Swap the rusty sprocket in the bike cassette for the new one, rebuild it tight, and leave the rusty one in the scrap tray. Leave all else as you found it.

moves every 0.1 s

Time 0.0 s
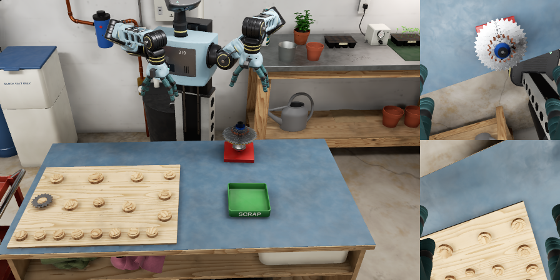C534 R446678603500600500594500466111t519434631i519566631m481566631r481434631e399636662 L535662590500600500406500534112t519566631i519434631m481434631r481566631e562624660

R499499502 L499499502
R499496502 L499496502
R499490502e502492499 L499489502e499491499
R499481502e502483499 L499481502e499482499
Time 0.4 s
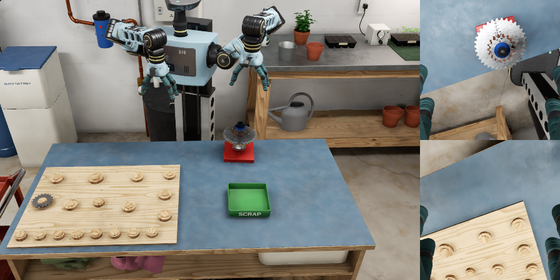C534 R446676603500600500594500466111t519434631i519566631m481566631r481434631e399635662 L535660590500600500406500534112t519566631i519434631m481434631r481566631e562623660

R499475502e501476499 L499475502e499475498
R499474502e501475499 L499474502e500474498
R499479501e501479499 L500479502e501478498
L500488501
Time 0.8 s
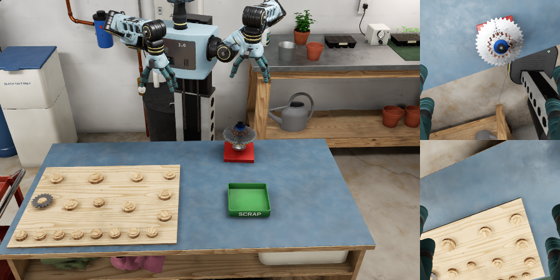C534 R446668603500600500594500466111t519434631i519566631m481566631r481434631e399627662 L535653590500600500406500534112t519566631i519434631m481434631r481566631e562615660

hold
hold
hold
hold
hold
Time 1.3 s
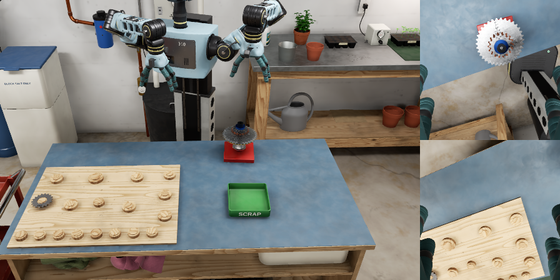C534 R446668602500600500594500466111t519434631i519566631m481566631r481434631e399626662 L535652590500600500406500534112t519566631i519434631m481434631r481566631e562613660

B500500502
L499499502 B500499506
B500498511
B500497517
